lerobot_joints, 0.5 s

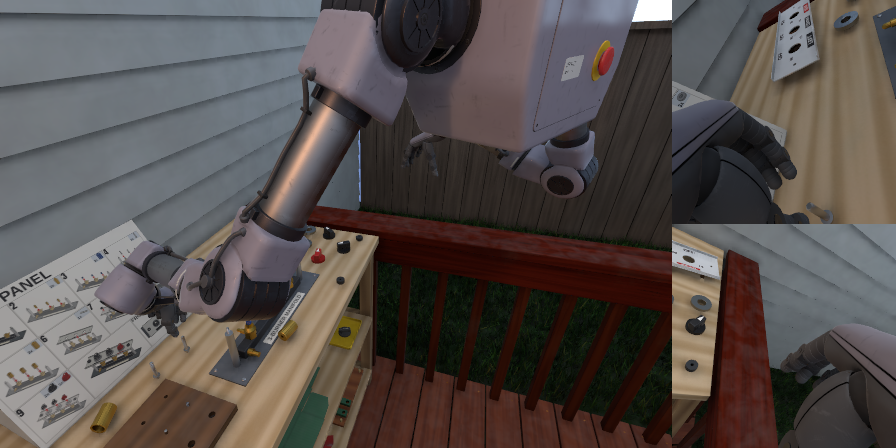R joints -13 21 129 14 -78 13, 399 -330 286, 0 0 -100, 100 0 0, 96, tips 15 -12 123, 26 105 124, 5 106 125, -16 106 122, -40 102 103. L joints 5 32 70 62 -53 -53, 456 459 96, 0 -1 -100, -87 50 -1, 29, tips 15 -25 124, 22 -68 125, 5 -69 125, -11 -40 66, -27 -38 59. Torso joints 692. Base. Camera -257 527 686, 69 -53 -49, -63 -77 -4
{"right_j1.pos": -13.2, "right_j2.pos": 21.0, "right_j3.pos": 129.3, "right_j4.pos": 13.7, "right_j5.pos": -77.8, "right_j6.pos": 13.3, "right_grip.pos": 100, "right_thumb_x.pos": 15.0, "right_thumb_y.pos": -12.1, "right_thumb_z.pos": 123.1, "right_index_x.pos": 25.9, "right_index_y.pos": 105.4, "right_index_z.pos": 124.4, "right_middle_x.pos": 5.0, "right_middle_y.pos": 106.3, "right_middle_z.pos": 125.3, "right_ring_x.pos": -16.1, "right_ring_y.pos": 106.2, "right_ring_z.pos": 121.7, "right_little_x.pos": -39.7, "right_little_y.pos": 102.0, "right_little_z.pos": 103.2, "left_j1.pos": 5.4, "left_j2.pos": 31.8, "left_j3.pos": 70.4, "left_j4.pos": 62.3, "left_j5.pos": -52.9, "left_j6.pos": -53.0, "left_grip.pos": 30, "left_thumb_x.pos": 14.8, "left_thumb_y.pos": -24.9, "left_thumb_z.pos": 124.4, "left_index_x.pos": 22.4, "left_index_y.pos": -68.4, "left_index_z.pos": 124.9, "left_middle_x.pos": 5.0, "left_middle_y.pos": -69.1, "left_middle_z.pos": 125.0, "left_ring_x.pos": -11.3, "left_ring_y.pos": -39.9, "left_ring_z.pos": 66.0, "left_little_x.pos": -27.1, "left_little_y.pos": -37.7, "left_little_z.pos": 59.3, "t1.pos": 692.2, "forward.pos": 0.0, "left.pos": 0.0, "turn_left.pos": 0.0}

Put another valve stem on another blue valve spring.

{"right_j1.pos": -13.2, "right_j2.pos": 21.1, "right_j3.pos": 129.3, "right_j4.pos": 13.8, "right_j5.pos": -77.8, "right_j6.pos": 13.3, "right_grip.pos": 100, "right_thumb_x.pos": 15.0, "right_thumb_y.pos": -12.0, "right_thumb_z.pos": 123.1, "right_index_x.pos": 25.9, "right_index_y.pos": 105.4, "right_index_z.pos": 124.4, "right_middle_x.pos": 5.0, "right_middle_y.pos": 106.3, "right_middle_z.pos": 125.3, "right_ring_x.pos": -16.1, "right_ring_y.pos": 106.2, "right_ring_z.pos": 121.8, "right_little_x.pos": -39.7, "right_little_y.pos": 102.0, "right_little_z.pos": 103.2, "left_j1.pos": 7.2, "left_j2.pos": 30.5, "left_j3.pos": 66.5, "left_j4.pos": 62.2, "left_j5.pos": -52.1, "left_j6.pos": -55.8, "left_grip.pos": 28, "left_thumb_x.pos": 14.8, "left_thumb_y.pos": -26.9, "left_thumb_z.pos": 124.4, "left_index_x.pos": 22.4, "left_index_y.pos": -68.4, "left_index_z.pos": 124.8, "left_middle_x.pos": 5.0, "left_middle_y.pos": -68.1, "left_middle_z.pos": 125.0, "left_ring_x.pos": -11.5, "left_ring_y.pos": -39.9, "left_ring_z.pos": 65.5, "left_little_x.pos": -27.3, "left_little_y.pos": -37.4, "left_little_z.pos": 58.6, "t1.pos": 692.1, "forward.pos": 0.1, "left.pos": 0.0, "turn_left.pos": 0.0}
